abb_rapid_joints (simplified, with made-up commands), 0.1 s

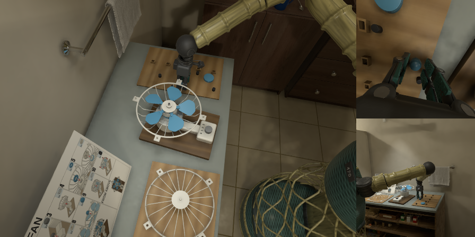R joints 112 54 48 94 -78 -66 -141, 776 -415 39, 1 0 -100, 10 99 0, 39. Torso joints 608. Base. Camera 721 311 939, 5 -50 -86, -99 -16 4
MoveAbsJ [112.3,53.7,48.1,94.2,-78.2,-65.9,-140.9], v10, fine, tool0;
g_MoveTo 38.9;
Set_torso [608.3];
Set_base [0.0,0.0,0.0];

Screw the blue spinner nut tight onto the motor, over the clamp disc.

MoveAbsJ [111.4,53.8,48.8,94.1,-78.8,-65.7,-140.7], v80, fine, tool0;
Set_torso [607.4];
Set_base [0.1,0.0,0.0];
